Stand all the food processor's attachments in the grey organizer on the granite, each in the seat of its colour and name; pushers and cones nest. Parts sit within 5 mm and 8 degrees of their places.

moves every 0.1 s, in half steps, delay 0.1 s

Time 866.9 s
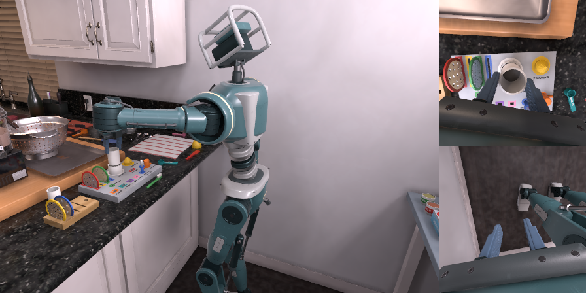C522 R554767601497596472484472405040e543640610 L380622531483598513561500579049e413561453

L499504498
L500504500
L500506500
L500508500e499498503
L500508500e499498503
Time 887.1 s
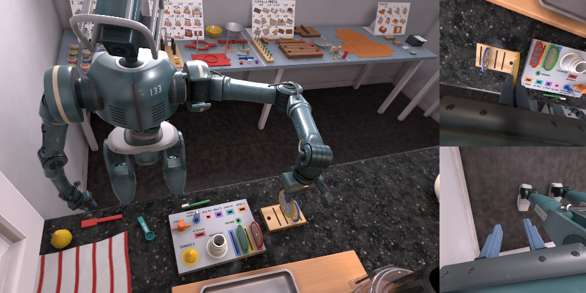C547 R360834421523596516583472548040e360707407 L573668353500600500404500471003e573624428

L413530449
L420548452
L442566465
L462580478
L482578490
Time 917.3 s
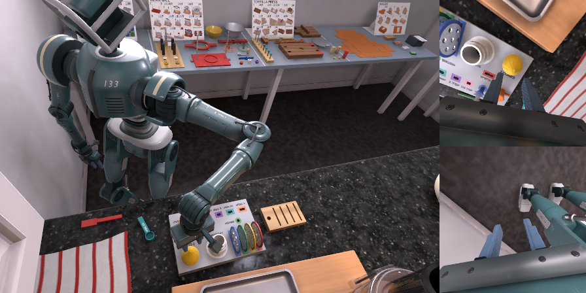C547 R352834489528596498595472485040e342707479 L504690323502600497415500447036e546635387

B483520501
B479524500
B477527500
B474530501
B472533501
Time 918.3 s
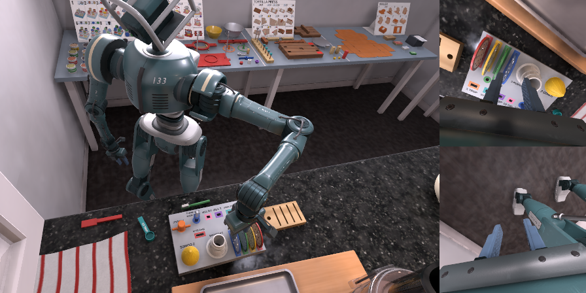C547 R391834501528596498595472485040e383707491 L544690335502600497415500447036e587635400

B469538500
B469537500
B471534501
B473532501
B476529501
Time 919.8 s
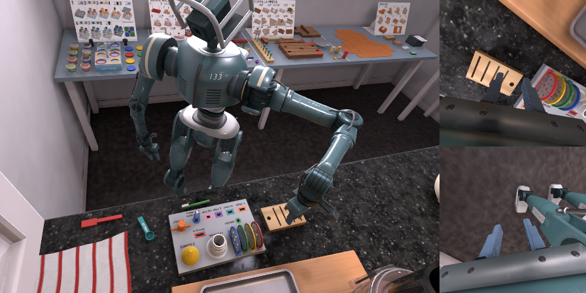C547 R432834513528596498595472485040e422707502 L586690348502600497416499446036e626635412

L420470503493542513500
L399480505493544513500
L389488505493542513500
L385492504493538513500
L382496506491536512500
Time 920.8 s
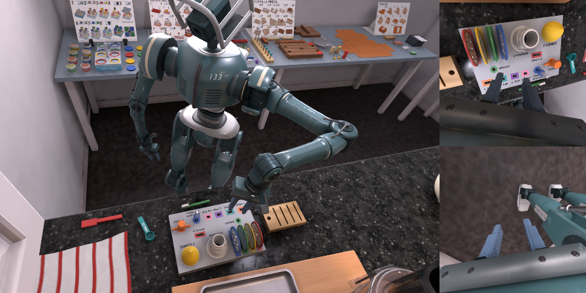C547 R432834513528596498595472485040e422707503 L533683350477597490403478512036e611632392

L384502506488532510500
L384500506488530510500
L384502506488530510500
L385504504486530509500e423500459
L385504504484530509500e418498464
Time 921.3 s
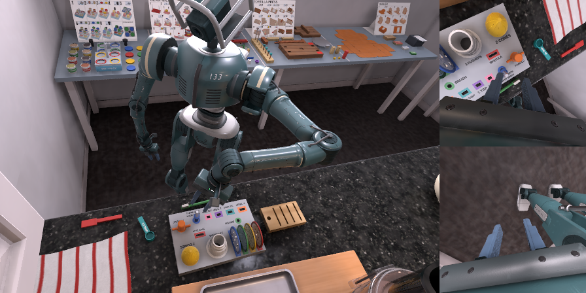C547 R432834513528596498595472485040e422707502 L502683351466593488413474542036e593632378

L385504504484530509500e416502470
L387508504484530509500e416508474
L385510504482530508500
L385514504479530510500
L387518504479532510500
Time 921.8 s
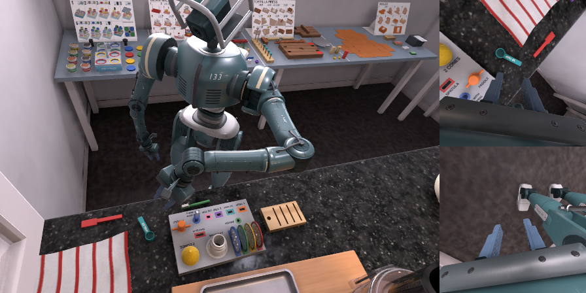C547 R432834513528596498595472485040e422707502 L471685352456589485430477568036e569633370

L389524503478532510500
L389530503476532509500
L397546503476532509500
L412558502476530509500e430534512
L436570501478524508500
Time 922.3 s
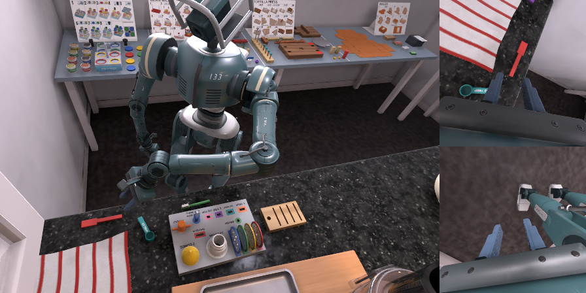C547 R432834513528596498595472485040e422707502 L442693353445582483455488589036e546640370

L462574498480520506500
L482570498487512505500
L495556497493506503500
L498532498498504502500
L500512498
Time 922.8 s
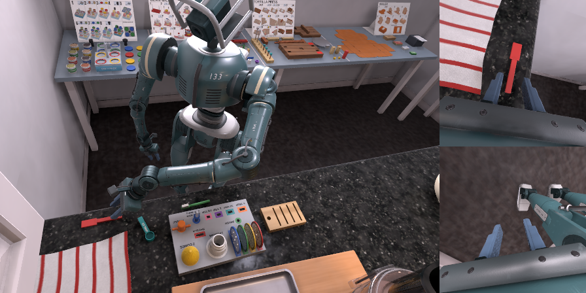C547 R432834513528596498595472485040e423707502 L432711353439577482471499596036e537651373

hold
hold
hold
hold
L491512496
L479524492
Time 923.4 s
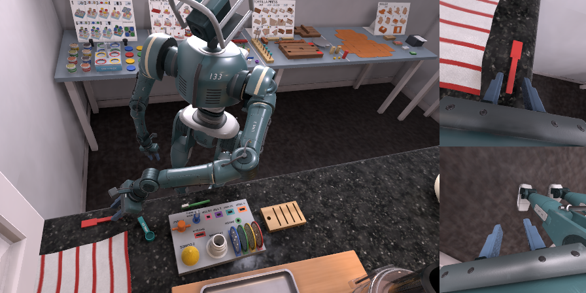C547 R432834513528596498595472485040e423707502 L432711353438577482471500596036e537651373

L473532492498500500500
L473532492
L479526493
L485516495
L494508499
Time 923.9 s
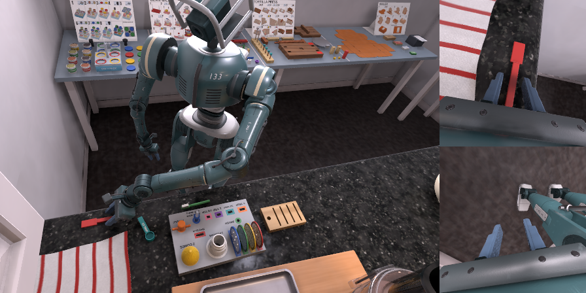C547 R432834513528596498595472485040e423707502 L426719351439577481471500596036e530655376

hold
hold
L500500500500498500472
hold
L500500500500500500500
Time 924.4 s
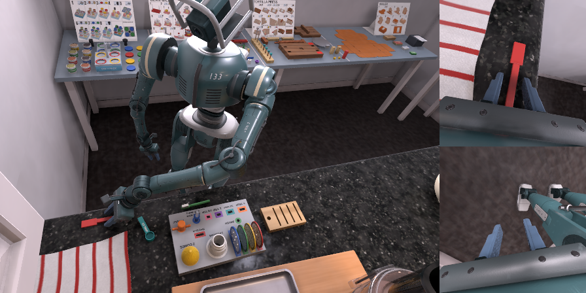C547 R432834513528596498595472485040e423707502 L425720351439577481471500596035e529656377

hold
hold
hold
hold
L500500500500500500495
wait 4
L500478500
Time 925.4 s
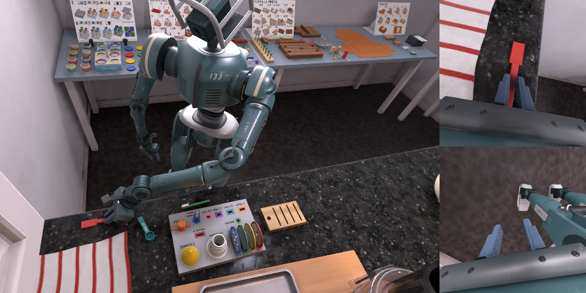C547 R432834513528596498595472485040e423707502 L425720351439577481471500596013e529656377

L500456500498502500500
L502432498495502497500
L504418499491504494500
L513402497486508489500
L523396497479512485500e515420485
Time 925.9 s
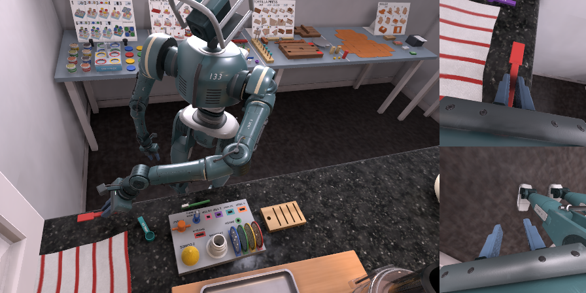C547 R432834513528596498595472485040e423707502 L426701350441578478474508596013e531645374

L540398494470518477500e523412489
L559408490464524470500e530412492
L576428488459528463500
L588448488457528460500
L597464488460528457500
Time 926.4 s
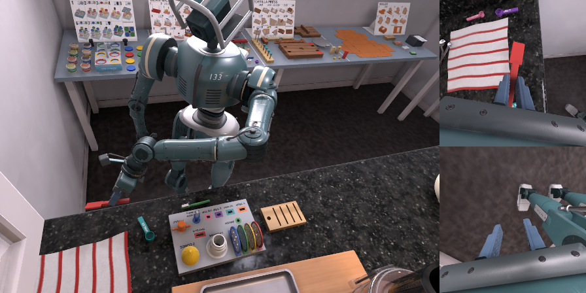C547 R432834513528596498595472485040e421707503 L440680349455582464497539592013e538627372

L603474485463530453500
L605482486466530450500
L607490486468530450500
L609494486470530447500e543458509
L609498486473528445500e538458512
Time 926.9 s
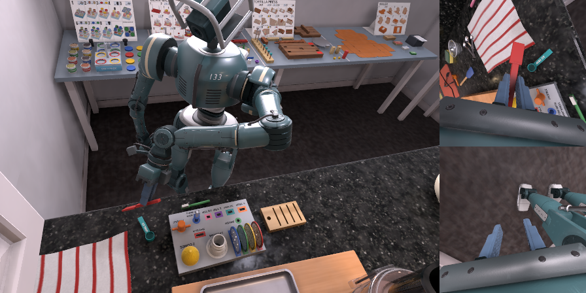C547 R432834513528596498595472485040e422707502 L470674345480581445546557568013e553611373

L605502486475528444500e534462513
L603508487480528442500
L601512489482526441500
L596516490484524439500
L586528490488524440500
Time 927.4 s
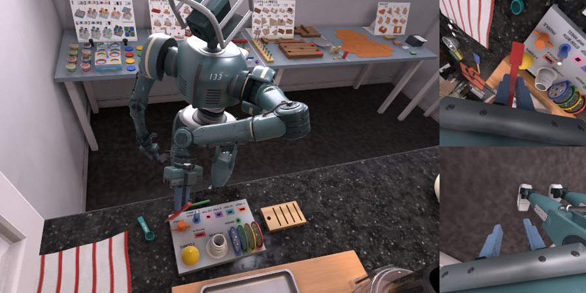C547 R432834513528596498595472485040e422707503 L494675343503574433581537545013e560605375

L573538491490522441500e495516493
L550552494494516450500e485540483
L527560498497512465500e480552479
L511552498498506481500e481544484
L504538501e490532490
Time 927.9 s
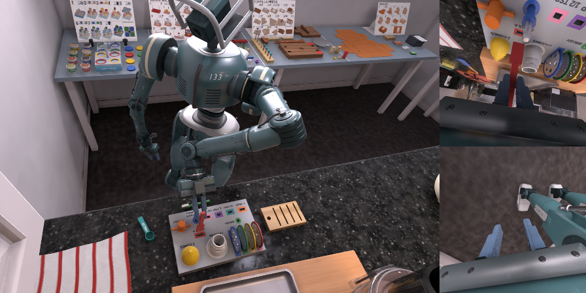C547 R432834513528596498595472485040e422707502 L508688341523564427596499529013e558612373

L500520502
hold
L500500500
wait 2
L498502498
L497504497
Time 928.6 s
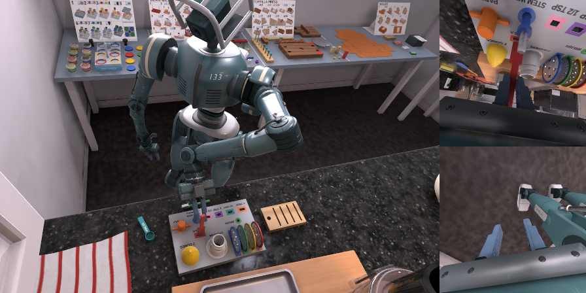C547 R432834513528596498595472485040e421707503 L508691341523564427596499529013e557615372

hold
L500504500
hold
L500504500
hold
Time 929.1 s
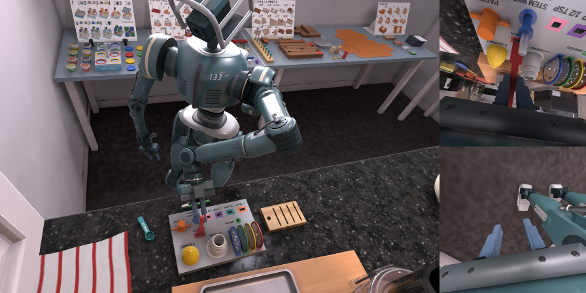C547 R432834513528596498595472485040e421707503 L508692341523564427596499529013e557615372

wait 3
L500502502
L500504502
L500504500
L500506500
L500508500
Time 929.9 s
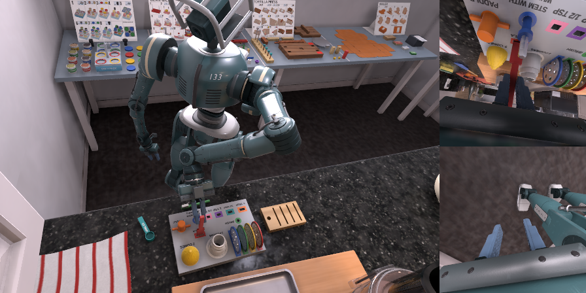C547 R432834513528596498595472485040e421707503 L508693341523564427596499529013e556616372

L500508500
L500512500
hold
hold
hold
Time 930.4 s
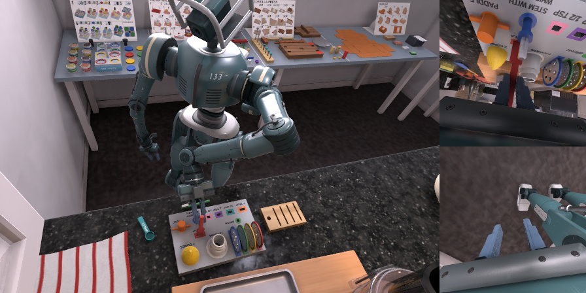C547 R432834513528596498595472485040e421707503 L508693341523563426595500530013e555616371

L502506498
L502502498
L503500497
L503502497
L504502499
L503500503
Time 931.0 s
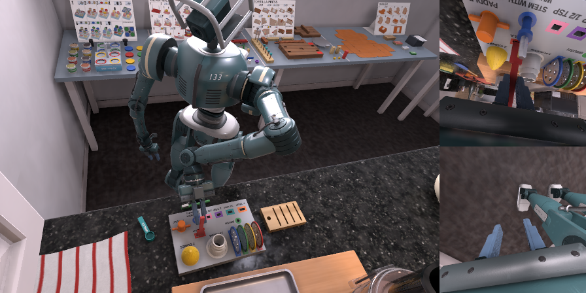C547 R432834513528596498595472485040e421707503 L508693341523564427596499529013e557616372

L501500504
L499500504
hold
L496500501
L496500499
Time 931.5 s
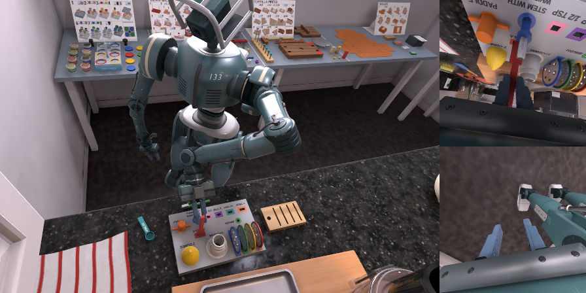C547 R432834513528596498595472485040e421707503 L508693341523564426596500529013e556616371

L497502497
hold
L501500496
L503500497
L504500499
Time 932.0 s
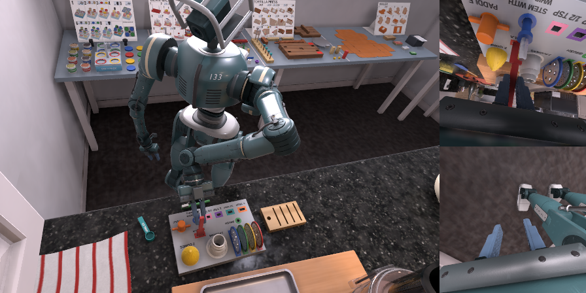C547 R432834513528596498595472485040e421707503 L508694341523564427596499529013e556616371

L502502500
L500504502
L498506502
hold
L500502500
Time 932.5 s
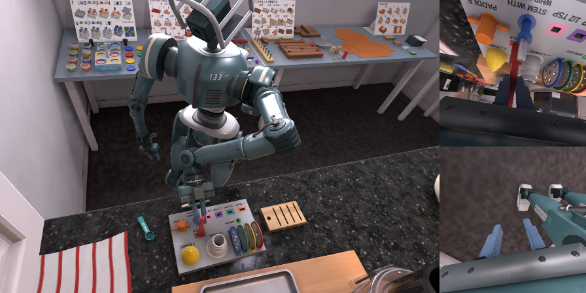C547 R432834513528596498595472485040e421707503 L508694341523564427596499529013e556617371

hold
hold
L500508500
L500514500
L500518500
L500516500e505518495
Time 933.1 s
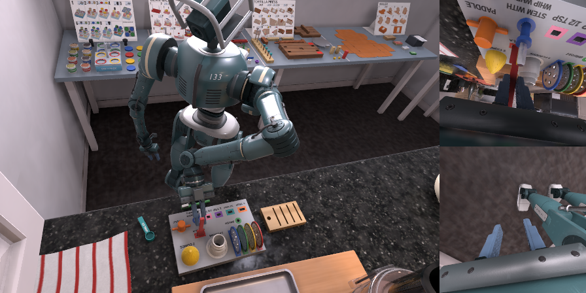C547 R432834513528596498595472485040e421707503 L508696341523564427596499529013e555618371

L500512500e505524495
L500508500e509520496
Le507512497
hold
hold
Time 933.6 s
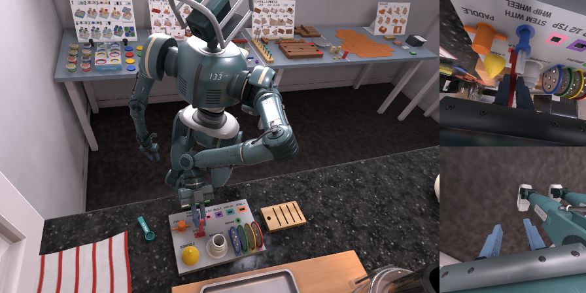C547 R432834513528596498595472485040e422707502 L508699341523564426596500530013e557622370

hold
L500502500500500500510
L500502500500500500507
hold
hold
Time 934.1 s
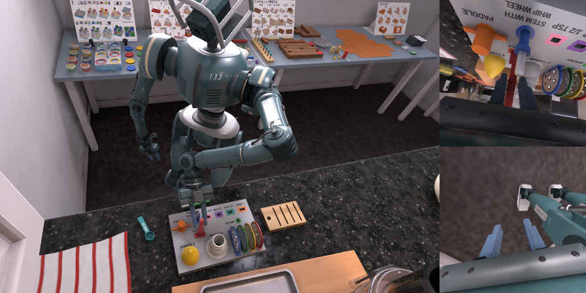C547 R432834513528596498595472485040e422707502 L508699341523564426596499530020e556622370

L500498502
L496490511
L493478525
L488468536
L488466538
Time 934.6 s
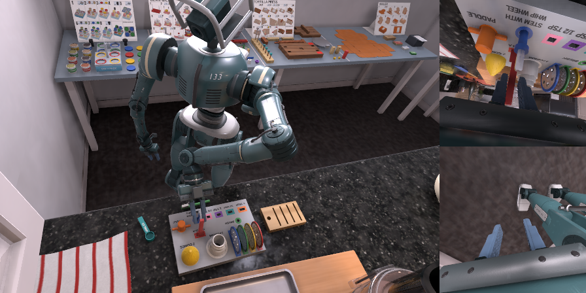C547 R432834513528596498595472485040e422707502 L507696345523564426596500529020e556621370

L493476525
hold
hold
hold
L494488507508482510505
